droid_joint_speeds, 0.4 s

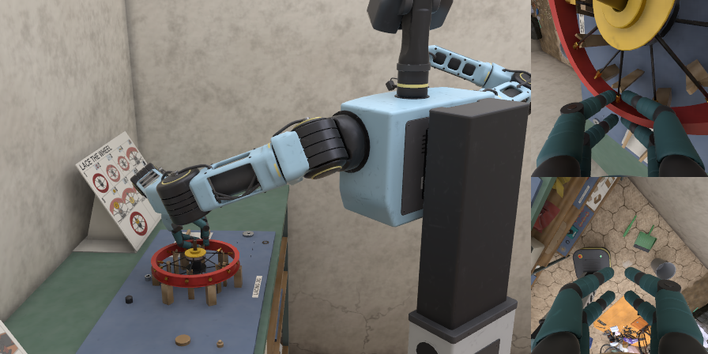R joints 112 88 -85 127 -72 111 -48, 332 -340 333, 0 0 -100, 1 -100 0, 13, tips 19 -14 131, 19 15 131, -19 15 131, -19 -14 131. L joints 57 48 -64 67 -76 82 74, 518 250 86, -12 -54 -83, 41 74 -53, 6, tips 19 10 131, 19 -12 131, -19 -9 130, -19 10 130. Torso joints 754. Base. Camera -687 904 683, 77 -56 -30, -59 -81 -2

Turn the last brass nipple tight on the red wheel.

[0.00, 0.00, 0.00, 0.00, 0.00, 0.00, 0.00, 0.89, 0.000, 0.000, 0.000, 0.000, 0.000, 0.000, 0.000, 0.000, 0.000, 0.000, 0.000, 0.000, 0.05, 0.23, -0.11, 0.62, -0.43, -0.22, 0.24, 0.90, 0.000, 0.007, 0.000, 0.000, -0.005, 0.000, 0.000, -0.009, 0.001, 0.000, 0.007, 0.000, 0.000, 0.000, 0.000, 0.000]
